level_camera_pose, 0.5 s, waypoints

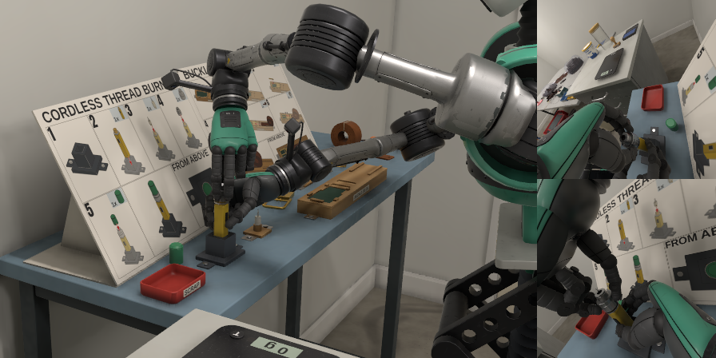R -65 466 1208, -29 43 -85, -94 1 33, 14, tips 16 32 124, 24 62 125, 6 61 125, -10 43 56, -22 42 51. L -66 408 1204, 0 100 0, -11 0 99, 19, tips 15 -30 124, 23 -64 125, 6 -64 125, -10 -43 56, -22 -41 51. Camera 530, 1 31 95, 100 -3 0
R484616552471543415406501533014t500500500i500500500m500500500r500500500l500500500 L484602551500600500489500599019t500500500i500500500m500500500r500500500l500500500

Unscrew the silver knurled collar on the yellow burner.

R484617552471544415406501533000t500526490i497487495m499486494 L484602551500600500513500599021t500501500i500498500m500498500l501500501
